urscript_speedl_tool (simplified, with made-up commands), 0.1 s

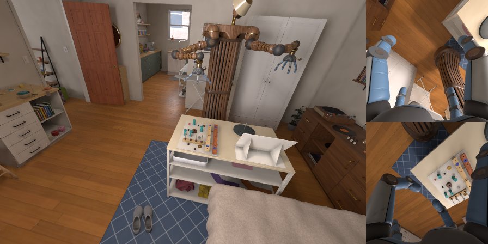R 191 528 1686, 1 100 1, -10 1 -100, 47, tips 0 -33 163, 145 0 159, 0 33 163, -145 0 158. L 1269 379 1906, 1 100 1, -24 1 -97, 195, tips 0 110 179, 110 0 179, 0 -110 179, -110 0 179. Base. Camera 1790, 3 53 85, 100 -6 0

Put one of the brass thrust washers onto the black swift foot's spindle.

right: speedl(in_tool([0.018, -0.023, -0.013, -0.03, 0.00, 0.00]), a=5)
right: rq_move(193)
right: set_thumb([0.000, 0.000, 0.000])
right: set_index([0.000, 0.000, 0.000])
right: set_middle([0.000, 0.000, 0.000])
right: set_ring([0.000, 0.000, 0.000])
left: speedl(in_tool([0.016, -0.028, 0.008, -0.03, 0.00, 0.00]), a=5)
left: rq_move(0)
left: set_thumb([0.000, 0.000, 0.000])
left: set_index([0.000, 0.000, 0.000])
left: set_middle([0.000, 0.000, 0.000])
left: set_ring([0.000, 0.000, 0.000])
set_base([0.097, -0.113, 0.52])
